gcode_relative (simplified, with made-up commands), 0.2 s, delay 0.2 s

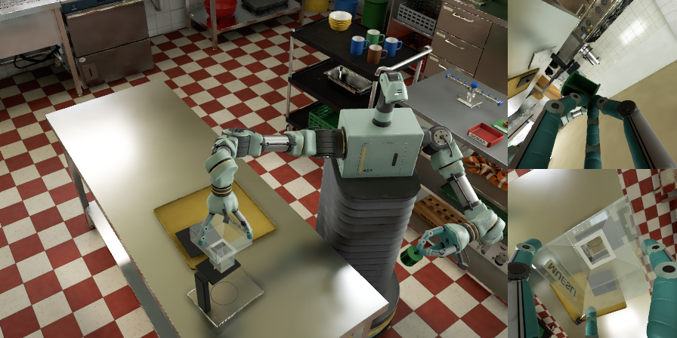R 448 -586 323, 12 -1 -99, -36 -93 -3, 142, tips 0 -86 144, 73 41 144, -77 42 143. L 554 3 321, 30 -95 -9, 93 28 23, 1, tips 0 7 146, 9 -7 146, -6 -2 146. Base. Camera 1445 -542 1453, -75 4 -66, 5 100 0

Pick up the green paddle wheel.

T1 G91 G1 X8.5 Y-1.0 Z-15.2 A0.5 B3.2 C0.0 S140.9
T1 M100 (middle) 0.1 -1.0 0.8
T2 G91 G1 X0.0 Y0.0 Z0.0 A0.0 B0.0 C0.0 S0.0
